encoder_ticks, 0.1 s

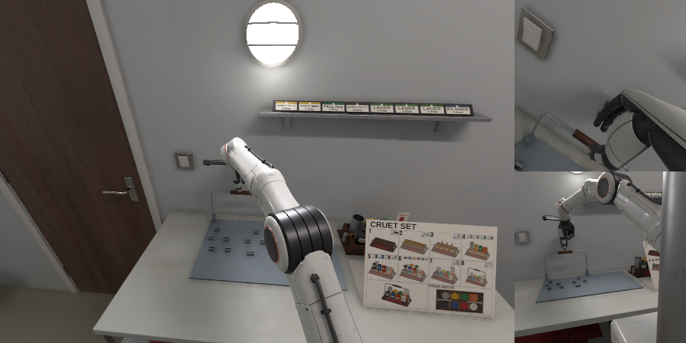R joints -25 46 52 -39 49 25, 865 311 244, 16 0 -99, 99 0 16, 36, tips 21 38 176, 33 95 178, 9 95 178, -14 57 94, -30 55 85. Torso joints 572. Base. Camera 33 165 785, 87 7 -49, 8 -100 0
1768,2573,2635,1599,2605,2331,36,21,38,176,33,95,178,9,95,178,-14,57,94,-30,55,85,572,0,0,2048

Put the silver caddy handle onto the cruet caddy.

1769,2572,2645,1598,2595,2340,36,21,38,176,33,95,178,9,95,178,-14,57,93,-30,55,85,572,0,0,2048
